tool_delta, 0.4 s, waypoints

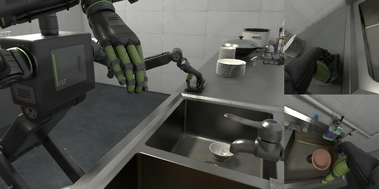R -37 139 460, 0 100 0, 61 0 -79, 96, tips 15 -12 123, 21 106 124, 4 106 125, -13 107 122, -28 104 102. L 297 430 1230, 3 100 0, -100 3 -8, 40, tips 15 -23 123, 21 -79 124, 4 -79 124, -13 -73 121, -27 -75 109. Camera 1248, 0 35 94, 100 1 0

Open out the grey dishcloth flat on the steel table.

R500500500500500499500 L500504501500500500460t502470492i500521497m500514498r500505501l500505500
